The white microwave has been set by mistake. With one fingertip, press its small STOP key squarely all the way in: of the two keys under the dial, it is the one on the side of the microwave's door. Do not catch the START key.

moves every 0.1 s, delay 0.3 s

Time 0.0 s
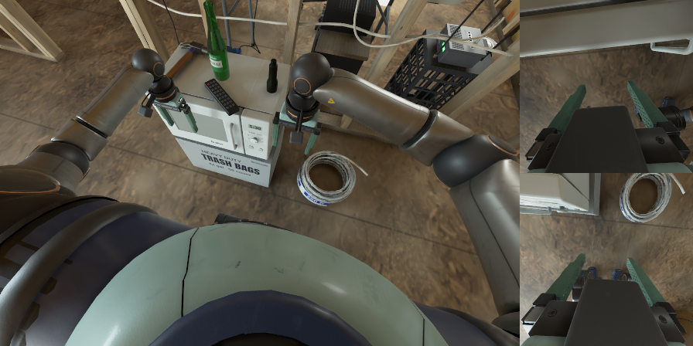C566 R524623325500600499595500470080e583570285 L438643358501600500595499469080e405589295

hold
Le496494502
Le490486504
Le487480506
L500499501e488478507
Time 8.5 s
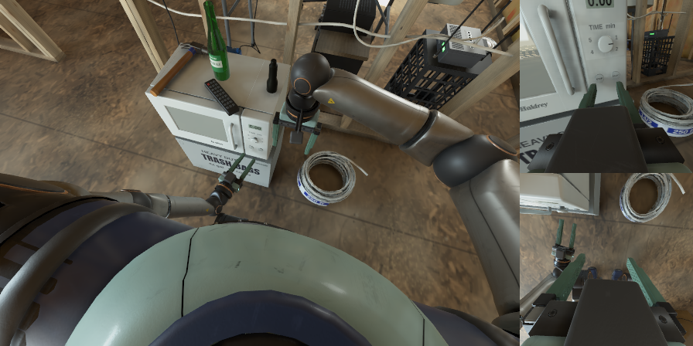C566 R524623325499600499595500470080e583570285 L492676346553505585585500447042e430612279

hold
hold
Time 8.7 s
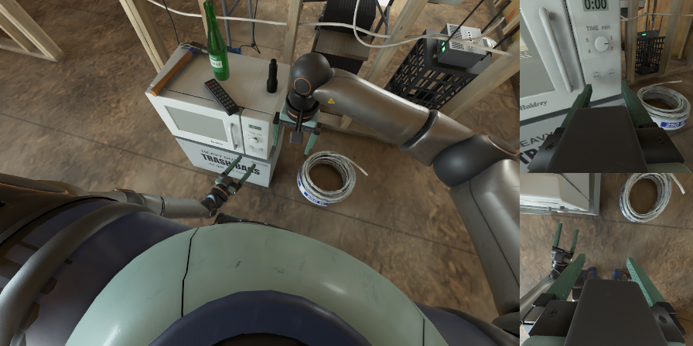C566 R524623325500600499595500470080e583570285 L491676343557506582582500443060e426611278

hold
hold
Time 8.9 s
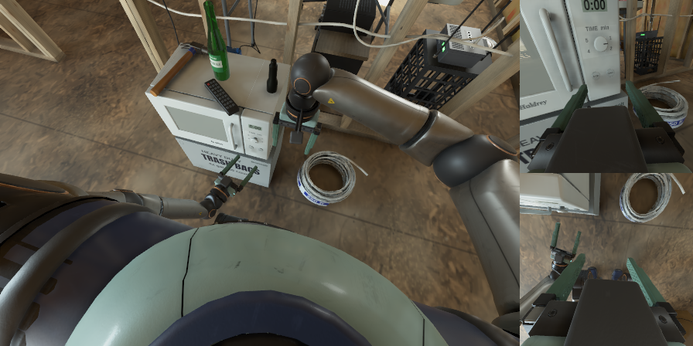C566 R524623325500600499595500470080e583570285 L491676342557506582582500443078e425611278

hold
hold
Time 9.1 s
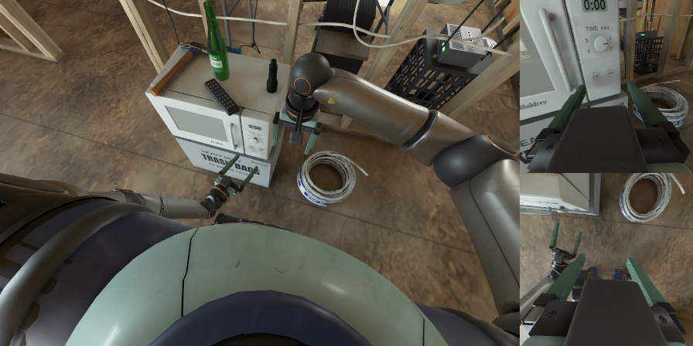C566 R524623325500600499595500470080e583570285 L491676342557505582582500443080e425611278

hold
hold
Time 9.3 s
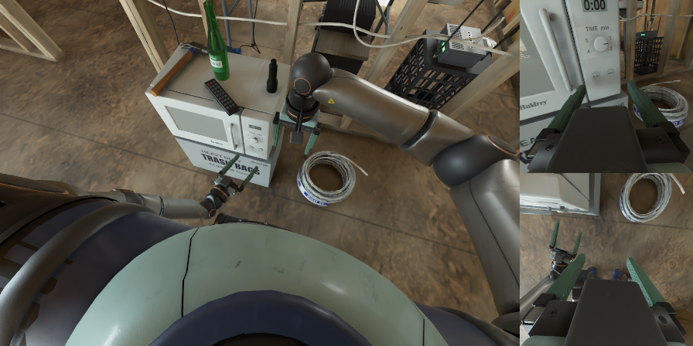C566 R524623325500600499595500470080e583570285 L491676343557505582582500443080e426611278

hold
hold
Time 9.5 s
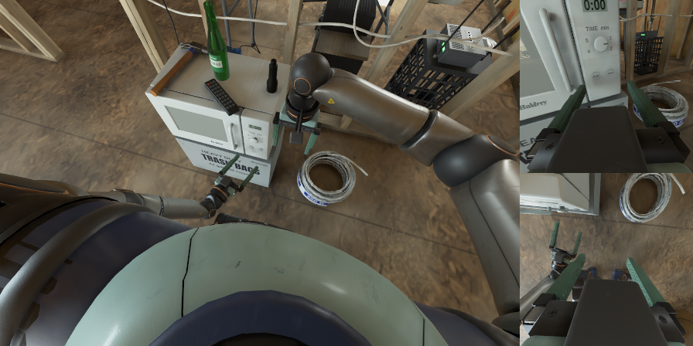C566 R524623325500600499595500470080e583570285 L491676343557505582582500443080e426611278

hold
hold
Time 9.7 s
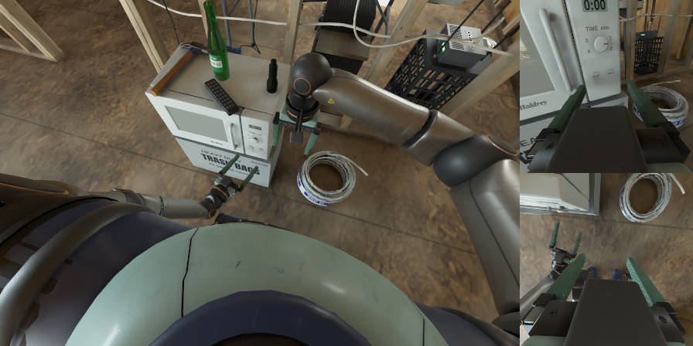C566 R524623325500600499595500470080e583570285 L491676343557505582582500443080e426611278

done
